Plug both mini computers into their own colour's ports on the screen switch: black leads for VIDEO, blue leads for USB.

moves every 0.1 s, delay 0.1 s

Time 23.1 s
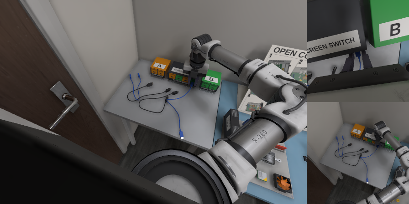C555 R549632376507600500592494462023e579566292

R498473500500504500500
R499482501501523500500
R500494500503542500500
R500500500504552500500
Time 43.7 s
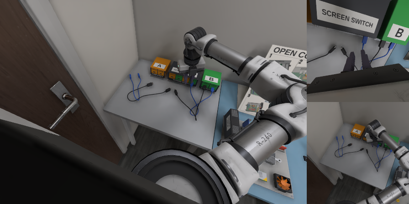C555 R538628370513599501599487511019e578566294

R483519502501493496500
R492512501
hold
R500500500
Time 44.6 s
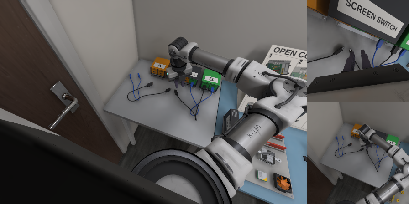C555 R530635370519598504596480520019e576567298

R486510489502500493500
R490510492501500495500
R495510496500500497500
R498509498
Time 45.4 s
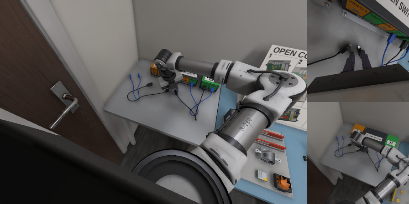C555 R526641366535593508591464518020e571566305

R507506502
R505506502498500507500
R502507501497500514500
R500507500496500517500
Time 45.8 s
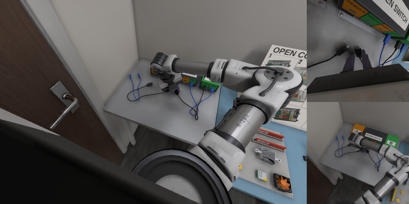C555 R528642367536593507591463518020e573567302

R501505501496500517500
R504504501496500517500
R507504501497500516500
R506502501498500510500
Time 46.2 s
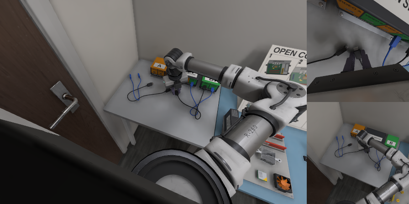C555 R529644367511599502597488520020e579573295

R503501501500500503497
R500501501500500500500
R500501500500500500490
R500501500500500500491
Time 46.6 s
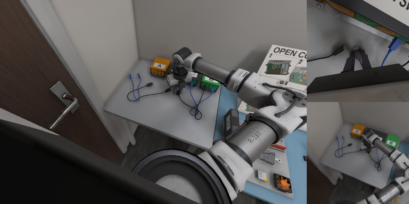C555 R530644367505600501598494520017e579574293

R500501500500500500491
R500501500500500499491
hold
hold
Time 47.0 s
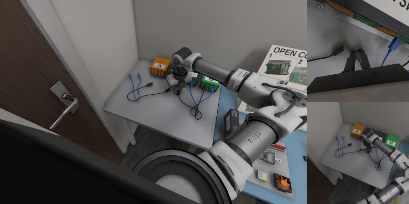C555 R530644367506600502598494520017e579574294

R500489501500503500500
R500476503500507500500
R500463507500512500500e497485503
R500459510500516501500
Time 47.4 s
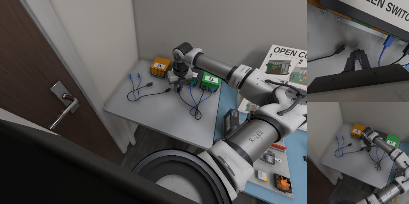C555 R530635369506600501599494511017e579570294

R500466513500519501500
R500479514500520501500
R500490515500520501500
R500499516500519500500
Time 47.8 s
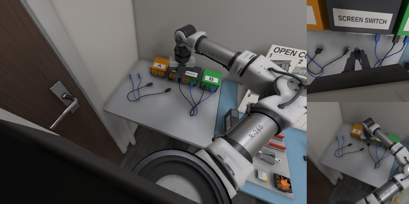C555 R530625374504600499598496482017e576565298

R500511516500518500500
R501522515501515500500
R501527511501509501500
R501526505
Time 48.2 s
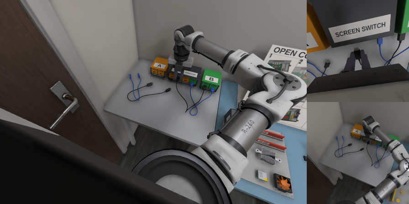C555 R530632380504600498592496461017e573569302

R500516502
hold
hold
hold
R501500501
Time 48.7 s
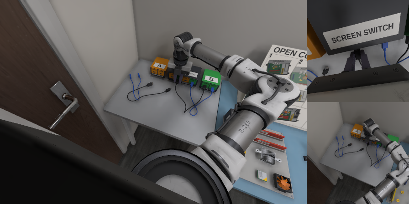C555 R530636381503600499592496461017e573571303

R502500503
R501501503
R500502502
R500502502
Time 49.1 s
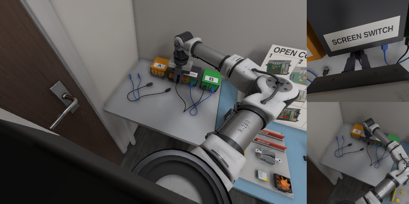C555 R531637382503600498592496461017e572571303

R501500502
R502499504
R504499507501501500500
R505499509502501500500
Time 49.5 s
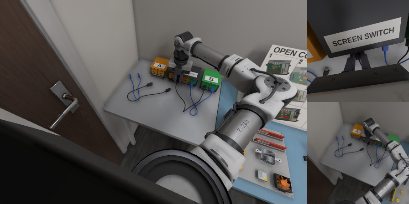C555 R531637383503600498592497461017e572572304

R505500510503500499500
R505500508
hold
R504499506
hold
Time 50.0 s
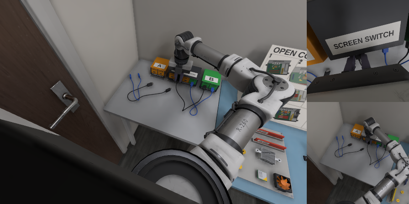C555 R531637384503600498592497461017e572572305

hold
R502500503501500499500
R500500500500500499510
R500500499
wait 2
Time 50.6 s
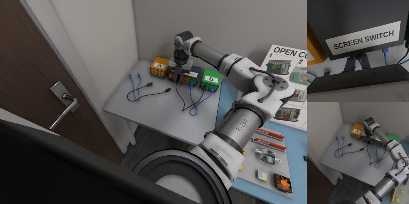C555 R531637384504600498592496461020e571571304

hold
hold
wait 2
R498488500500501500500
R497478499501503501500
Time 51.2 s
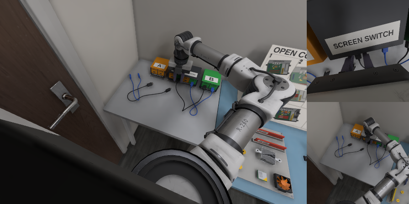C555 R531637383504600498592496461027e571571304

R493480495502509503500
R490491490502515505492
R488499489503518505500
R487504489503518505500
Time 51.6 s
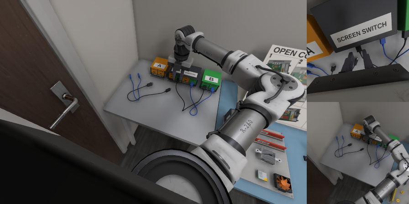C555 R528630381499600501585501447027e574569301

R487506489504518506500
R488506489505518506500
R489505489505518505500
R489505489504517504500
